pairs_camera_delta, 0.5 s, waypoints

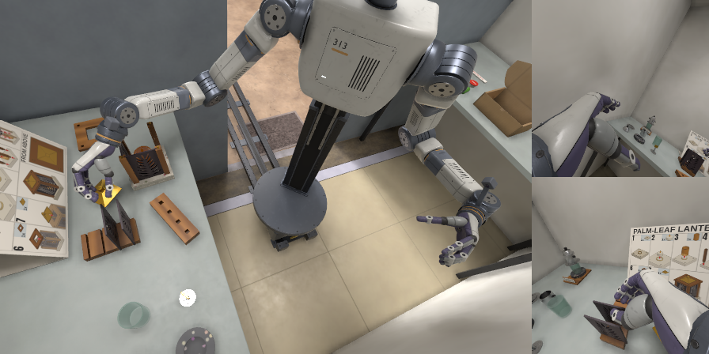R -432 47 688, 18 95 27, -89 28 -37, 17, tips 15 31 124, 21 63 125, 4 62 125, -12 63 122, -28 66 109. L 429 150 675, -100 9 3, -3 -58 81, 96, tips 15 12 123, 21 -106 124, 4 -106 125, -13 -107 122, -28 -104 102. Base. Camera 855, 12 -51 -85

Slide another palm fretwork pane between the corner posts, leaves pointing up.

R: position x=+2 y=+36 z=-18 rotation rx=-1.3 ry=+1.2 rz=-0.7 grip=-1 thumb thumb_x=+0 thumb_y=+0 thumb_z=+0 index index_x=+0 index_y=-1 index_z=+0 middle middle_x=+0 middle_y=+0 middle_z=+0 little little_x=+1 little_y=+0 little_z=+0 | L: position x=+0 y=+0 z=+0 | base forward=+0 left=+0 turn_left=+0.0
